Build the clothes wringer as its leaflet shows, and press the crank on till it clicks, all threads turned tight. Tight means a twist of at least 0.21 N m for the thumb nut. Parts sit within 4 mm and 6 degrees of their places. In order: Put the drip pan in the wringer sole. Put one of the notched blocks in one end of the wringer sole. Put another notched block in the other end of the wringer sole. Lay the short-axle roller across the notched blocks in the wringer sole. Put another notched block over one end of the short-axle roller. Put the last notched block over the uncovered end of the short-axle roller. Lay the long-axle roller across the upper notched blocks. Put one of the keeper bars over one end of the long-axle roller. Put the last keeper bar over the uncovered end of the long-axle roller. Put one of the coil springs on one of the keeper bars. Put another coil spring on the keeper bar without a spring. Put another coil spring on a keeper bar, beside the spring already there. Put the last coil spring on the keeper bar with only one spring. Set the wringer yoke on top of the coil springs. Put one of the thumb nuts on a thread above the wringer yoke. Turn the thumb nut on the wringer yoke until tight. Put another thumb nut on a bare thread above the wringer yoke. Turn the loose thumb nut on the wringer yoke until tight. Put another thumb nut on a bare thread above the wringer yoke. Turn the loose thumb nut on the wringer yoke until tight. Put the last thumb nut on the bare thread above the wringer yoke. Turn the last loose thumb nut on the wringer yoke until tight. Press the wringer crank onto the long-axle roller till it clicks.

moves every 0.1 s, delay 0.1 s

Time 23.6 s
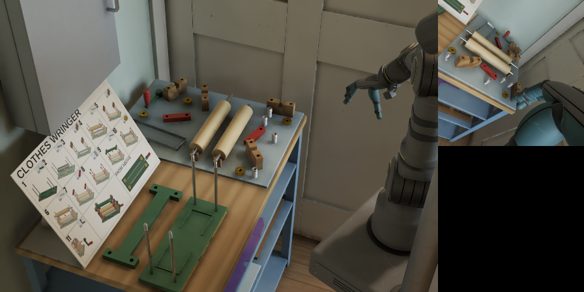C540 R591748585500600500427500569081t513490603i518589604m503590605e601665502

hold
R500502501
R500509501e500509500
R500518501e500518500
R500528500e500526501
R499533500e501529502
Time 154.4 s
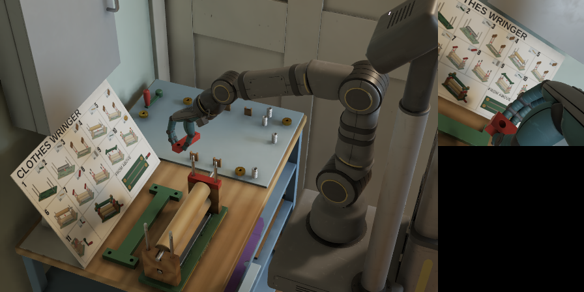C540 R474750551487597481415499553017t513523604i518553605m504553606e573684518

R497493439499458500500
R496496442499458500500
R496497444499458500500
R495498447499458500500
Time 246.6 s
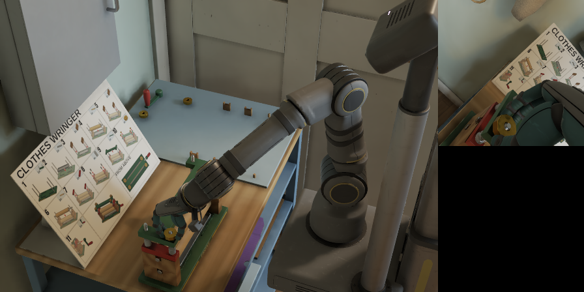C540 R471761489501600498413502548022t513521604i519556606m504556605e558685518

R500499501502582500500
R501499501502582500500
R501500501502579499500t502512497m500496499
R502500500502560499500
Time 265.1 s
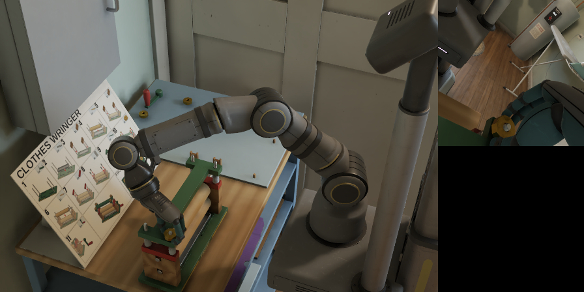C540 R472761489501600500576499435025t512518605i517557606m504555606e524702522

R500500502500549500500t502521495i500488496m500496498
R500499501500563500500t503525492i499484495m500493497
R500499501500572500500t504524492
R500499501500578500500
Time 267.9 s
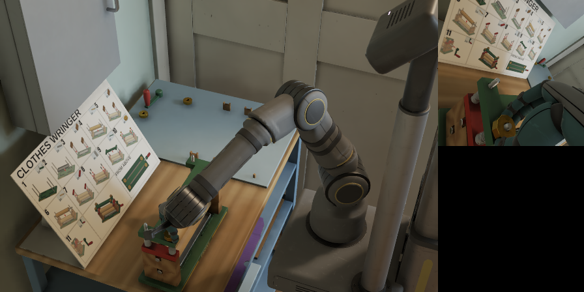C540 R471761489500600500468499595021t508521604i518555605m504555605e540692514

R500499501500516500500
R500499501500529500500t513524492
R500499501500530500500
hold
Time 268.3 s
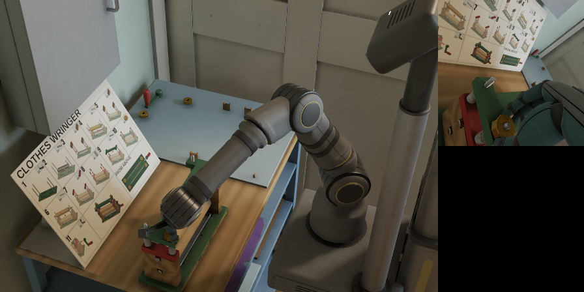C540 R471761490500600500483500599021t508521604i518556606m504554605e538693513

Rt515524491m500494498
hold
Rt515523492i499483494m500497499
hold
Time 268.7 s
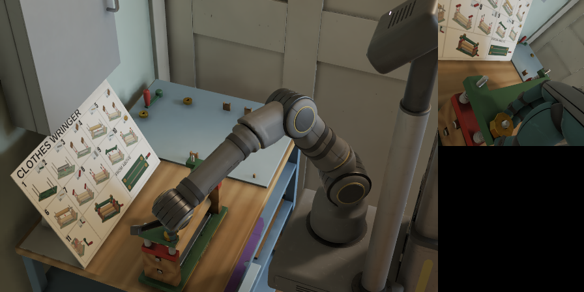C540 R472761490500600501495499600019t509522604i517556605m503552604e534695512

Rt511518495i500487496m500498500
Rt504506499i500495499m500499500
Rt500499500i500501500m500501500
R497495501t500499500i500501500
R498490503t501499500i500502500m500502500
R501482509499500500500t502499500i500502500m500502500
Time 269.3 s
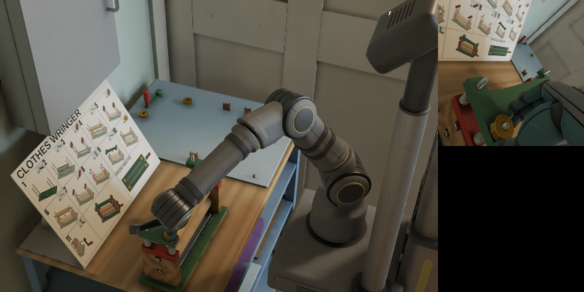C540 R472761490500600501496499600024t507519604i517558606m503554605e534695512

R504476519499500499500t502496500i500505500m500506500
R509473536498499498500t504492499i500508499m500511500
R513474551498499497500t503493500i500507500
R519481567497498495500t502496500
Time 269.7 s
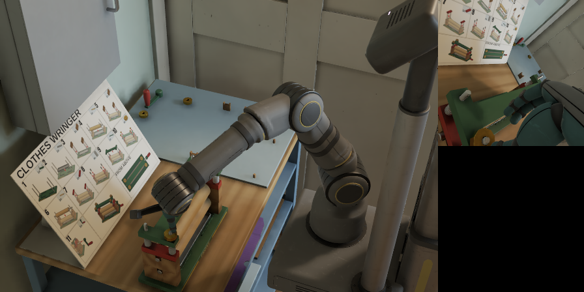C540 R473754495501600499495501600037t511514604i517564605m503562605e538693514

R523488578496498494500t501499500
R526495584495497493500m500501501
R528498587495496493500t501501500
R530500587495495493500
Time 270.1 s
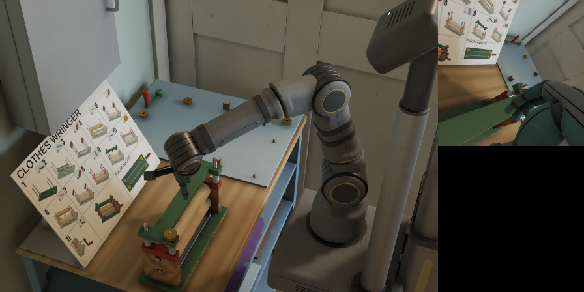C540 R480750518507600495493506600042t512512604i517567606m503566605e552687519

R532502587495494494500
R534505585495494495500
R535508584496493496500
R536514582497492497500
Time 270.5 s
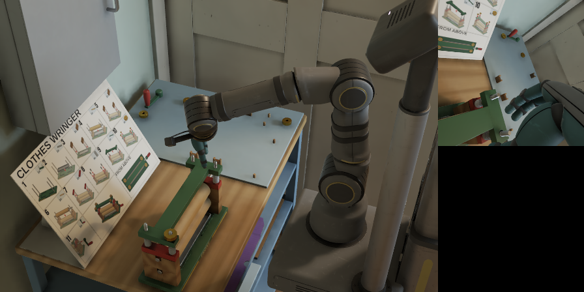C540 R490751544513599490487512598042t512512604i517567606m503567606e565684520

R537520581497491498500
R538526579498490499500
R539530577499489501500
R540532575500488502500
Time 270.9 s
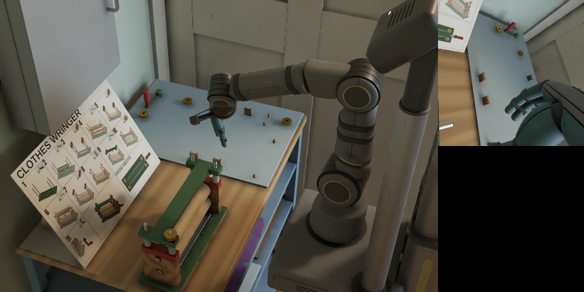C540 R501757569516598488478516596042t512512604i517567606m503566606e570684520

R541533574500487503500
R542533573501487504500
R543534572501486505500
R544533569502486506500
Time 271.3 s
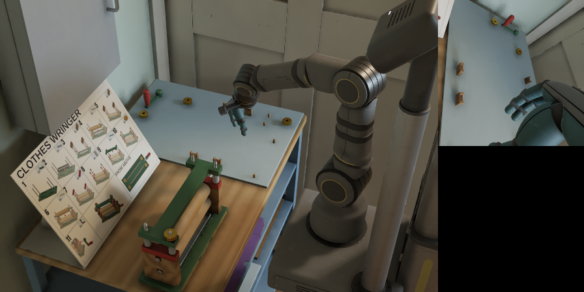C540 R513767591515598489465516592042t512512604i517567606m503566606e570684523

R543531567503485507500
R543529564504485507500
R544528563505485507500e488510544
R545529562505485506500e498514553
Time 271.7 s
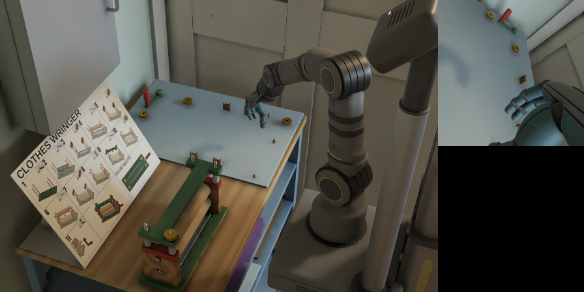C540 R526777610509599491450512586042t512512604i517567606m503566606e564685531

R547533563505484507500e510520562
R546535561505483507500
R542536555505483507500
R535534546504485506500
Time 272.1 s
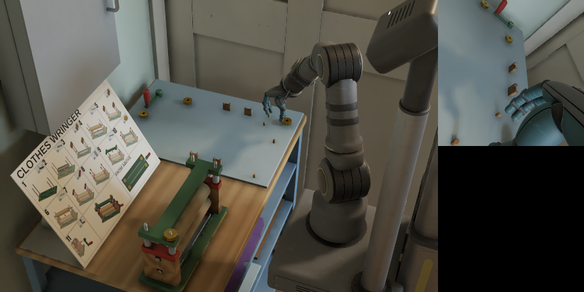C540 R540787629504600497436505577042t512512604i517567606m503566606e564690548

R525529533503489504500
R515522521502493503500
R507513511
hold
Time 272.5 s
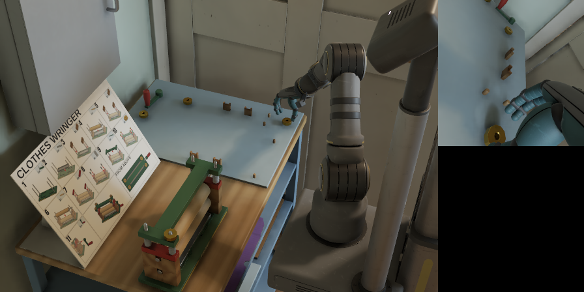C540 R548796639500600500428500569042t512512604i517567606m503566606e570699562

R500502502500499500500
R499501500
hold
hold
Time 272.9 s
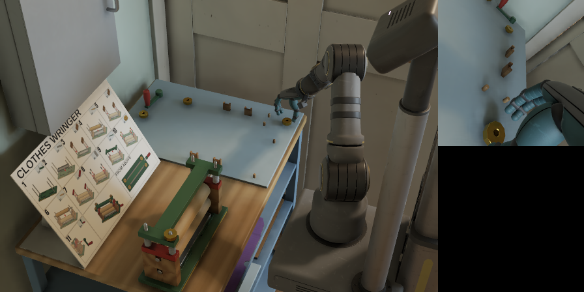C540 R549797640500600500427500568042t512512604i517567606m503566606e571700564

hold
hold
hold
R499500499
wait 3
R499502500t500502501i501498500m500498500
R499504500t500504500i500497499m500498499
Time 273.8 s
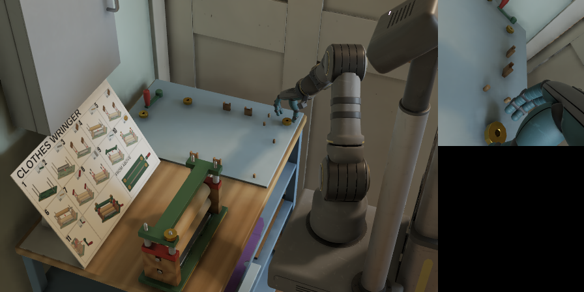C540 R549797640500600500427500568042t512512604i517567606m503566606e571700564

R499509500t501511499i500493499m500496499
R500512501t500501500i500499500m500499500
R500513501
R500511501
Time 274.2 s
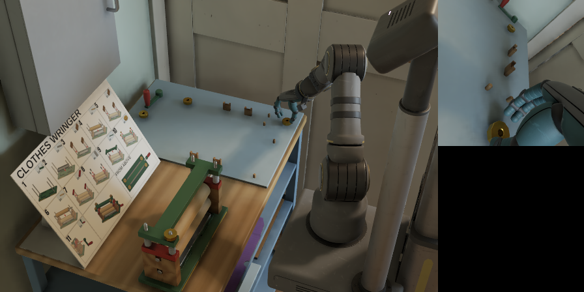C540 R549799640500600500427500568031t513519604i517562605m503563605e571701565

R500507500
hold
hold
hold
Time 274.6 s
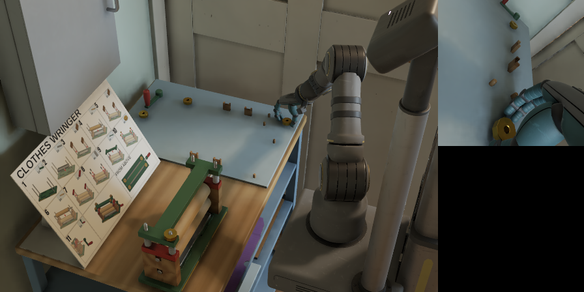C540 R549802640500600500427500568036t512515605i518564606m503564605e572702566

Rt500503500i500497500m500497500
Rt500505500i500494500m500495500
Rt500505500m500495500
Rt500505500i500494500m500495500
Rt500505500i500494500m500495500
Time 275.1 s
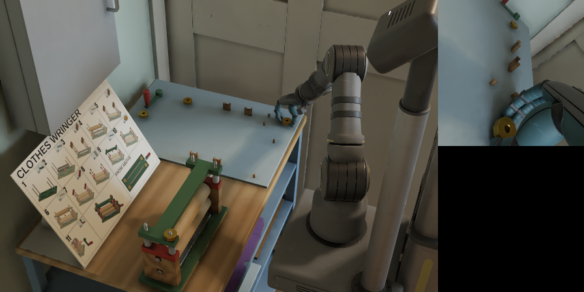C540 R549802640500600500427500568028t513518605i518559606m503560605e572702566

Rt500500499i500496500m500495500
Rt500506499i500496499m500498499
Rt501513496i500493497m500498498
R499497500t502519495i500491497m501497498
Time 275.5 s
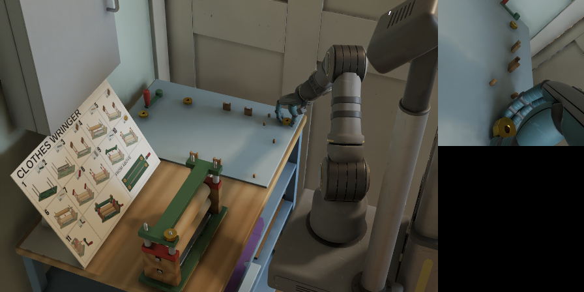C540 R549802640500600500427500568025t512519605i518556606m503557606e572702566

R498492500m501496498
R493484499500497500500i499490497m501494498
R486477498500494500500
R473470495500488500500
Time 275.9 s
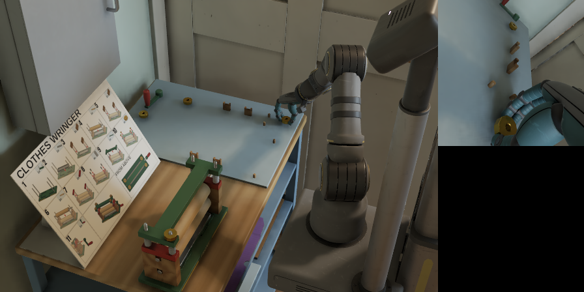C540 R548800640500600500427500568022t513522604i519556605m504558605e572701566

R459467492500481500500
R444468487500474500500
R434471484500468500500
R429475479500464500500
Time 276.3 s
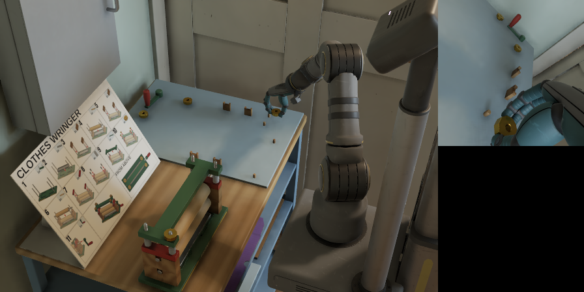C540 R538791638500600500416500555022t513522604i518556605m504558605e568699563

R428478476500462500500
R430479472500462500500
R432480469500462500500
R436480466500462500500
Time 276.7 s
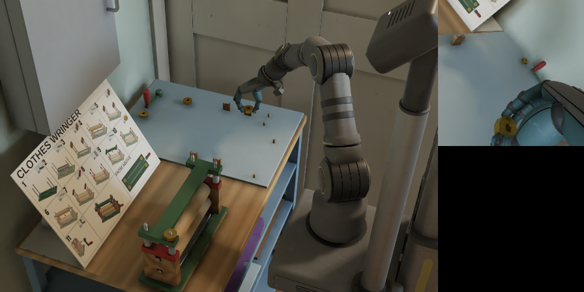C540 R517784632500600500402500520022t513522604i518556605m504558605e562700563

R439480463499461500500
R443480460499461500500
R446480457499461500500
R450480454500462501500
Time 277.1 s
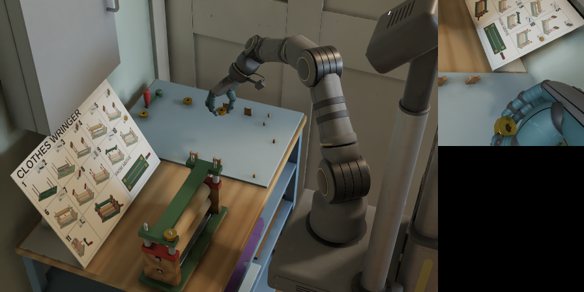C540 R498778621500600500402500479022t513522604i518556605m504558605e556703565

R453480451500462501500
R457480448500462501500
R461480445500462500500
R464480442500461500500
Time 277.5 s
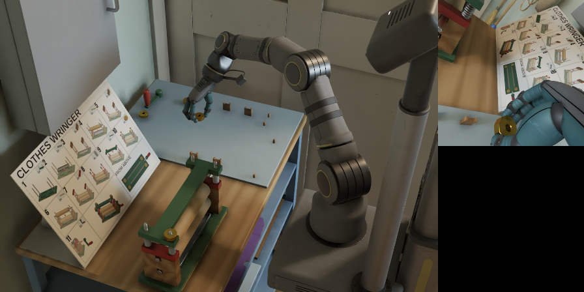C540 R483772606500600500419500442022t513522604i518556605m504558605e549705564

R468480439500462500500
R471480435499461500500
R475480433499462500500
R479480429499461500500
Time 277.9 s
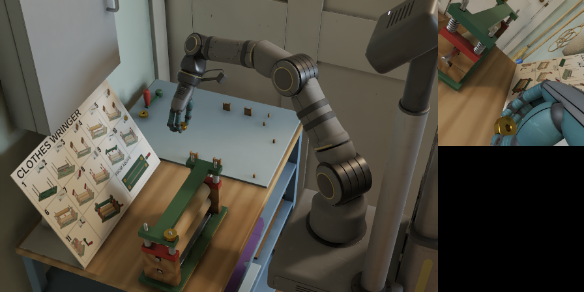C540 R472766588500600500448500414022t513522604i518556605m504558605e541707562

R482480427500462500500
R485480423500462499500
R488480421500462500500
R492480419500462500500
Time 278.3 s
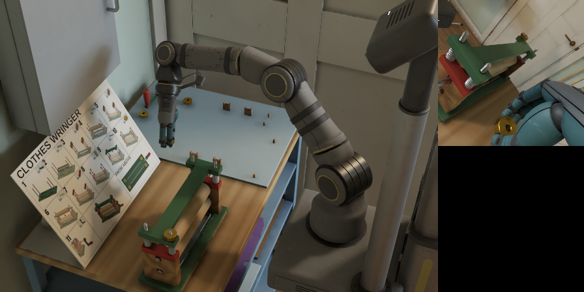C540 R466760566500600500487500401022t513522604i518556605m504558605e535707556

R496480417500463500500
R499482417500464500500
R502486418499465499500
R504491425499469499500
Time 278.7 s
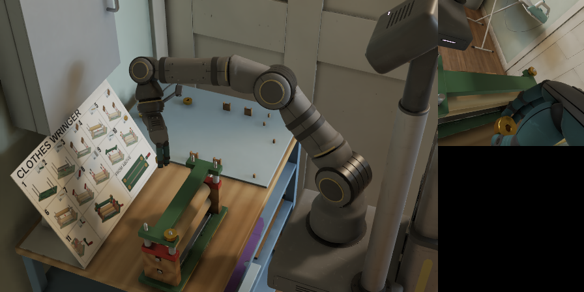C540 R463754541500600500526500403022t513522604i518556605m504558605e530705548

R505496434499473499500
R505501449500480500500
R504504464500486500500
R502504480500492500500
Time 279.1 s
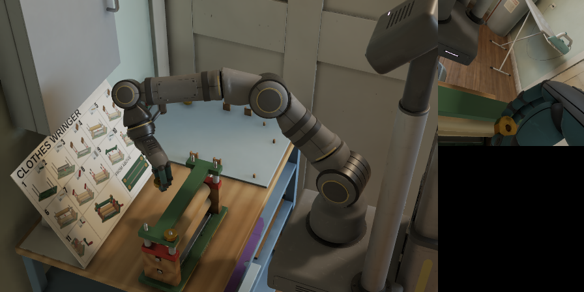C540 R465752520501600500554500416022t513522604i518556605m504558605e525705540

R501502491499496500500
hold
hold
hold
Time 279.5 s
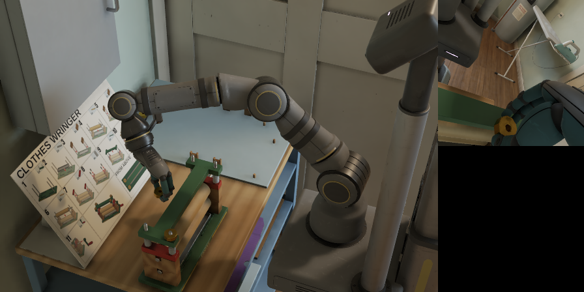C540 R465753515500600500560500420022t513522604i518556605m504558605e524705538

hold
hold
R501499501
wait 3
B500501500
B500510500
B500525500
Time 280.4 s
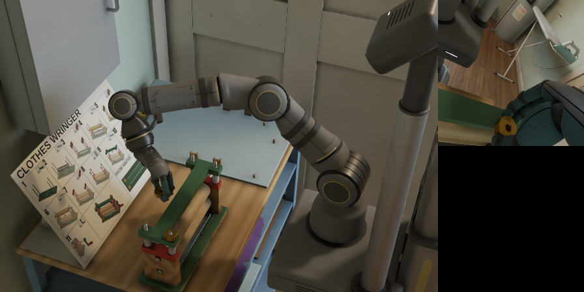C540 R465753515500600499560499420022t513522604i518556605m504558605e525705538

B500540500
B500547500
B500543500
B500530500
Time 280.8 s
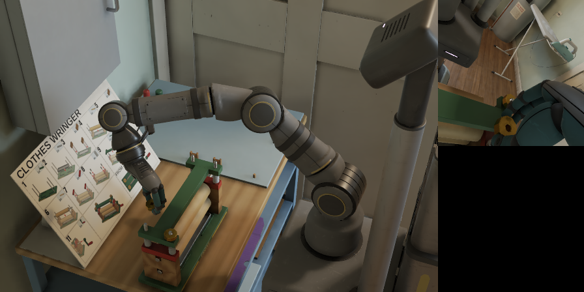C540 R460753502500600499560499420022t513522604i518556605m504558605e520705526

hold
hold
hold
hold
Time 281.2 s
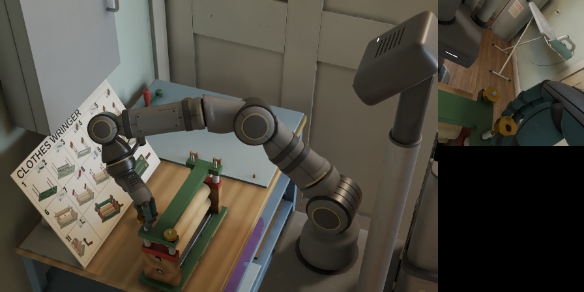C540 R457753495500600499560499420022t513522604i518556605m504558605e517705519

hold
hold
hold
R501503502
R501506503
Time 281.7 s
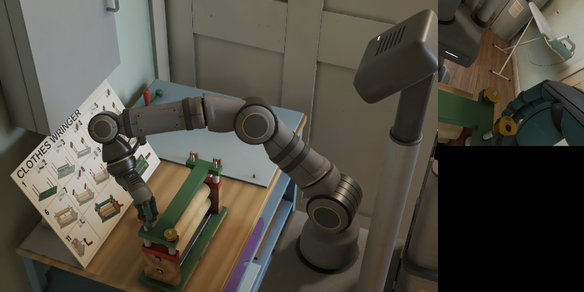C540 R457753495500600499560499420022t513522604i518556605m504558605e517705519

R501507503
R501507502
R501508501500499501500
R500509501
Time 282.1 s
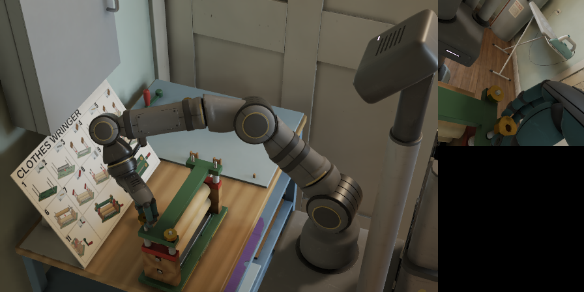C540 R457755496500600499560499420022t513522604i518556605m504558605e517705519

R500507501
R500504501500500500500
hold
hold
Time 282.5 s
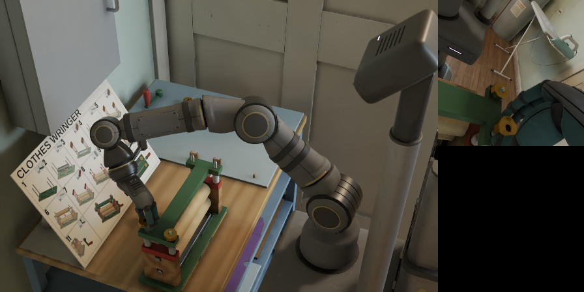C540 R457757496500600500561500420022t513522604i518556605m504558605e517705520

hold
R500501500
R500503500
R500505501
R500507501
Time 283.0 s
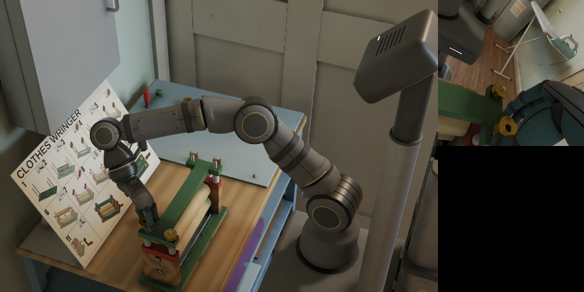C540 R457758496500600500560500420022t513522604i518556605m504558605e517705520

R500507501
R500506501
hold
hold
